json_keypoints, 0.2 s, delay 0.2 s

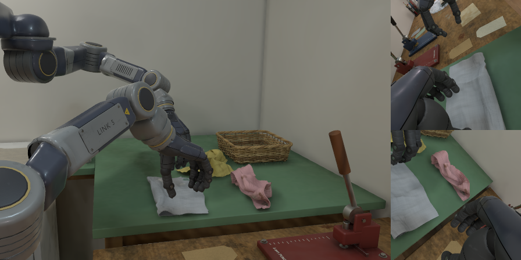R 476 -30 97, 5 10 -99, 80 59 10, 40, tips 15 19 125, 21 74 126, 4 74 126, -13 75 121, -27 77 110. L 438 197 83, 3 -4 -100, -43 90 -5, 59, tips 15 -10 124, 21 -84 125, 4 -84 125, -13 -84 122, -28 -87 109. Base. Camera 471 -773 385, 4 98 -21, 100 -4 2
{"right": {"points": [470.6, -41.8, 216.0, 452.3, -47.7, 93.8, 500.4, -12.6, 99.5], "thumb": [14.9, 19.3, 124.5], "index": [21.0, 74.0, 125.6], "middle": [4.0, 74.2, 125.9], "ring": [-12.5, 74.8, 121.3], "little": [-27.3, 76.6, 109.6]}, "left": {"points": [434.6, 201.4, 202.8, 420.7, 232.5, 81.1, 454.6, 160.9, 84.8], "thumb": [14.6, -9.7, 124.5], "index": [21.4, -83.8, 125.4], "middle": [4.3, -84.3, 124.9], "ring": [-12.6, -84.4, 121.8], "little": [-27.7, -87.0, 109.4]}, "base": [0.0, 0.0, 0.000]}

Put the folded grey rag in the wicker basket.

{"right": {"points": [476.8, -46.4, 216.8, 457.2, -52.8, 94.8, 504.9, -16.7, 100.1], "thumb": [15.0, 19.1, 124.5], "index": [21.0, 74.1, 125.6], "middle": [4.0, 74.3, 125.9], "little": [-27.2, 76.8, 109.6]}, "left": {"points": [447.7, 185.4, 202.7, 439.7, 222.6, 82.1, 456.6, 144.8, 83.3], "thumb": [14.7, -9.6, 124.5], "index": [21.3, -84.0, 125.4], "middle": [4.4, -84.5, 124.9], "ring": [-12.5, -84.6, 121.8], "little": [-27.6, -87.0, 109.4]}, "base": [0.0, -0.1, 0.000]}
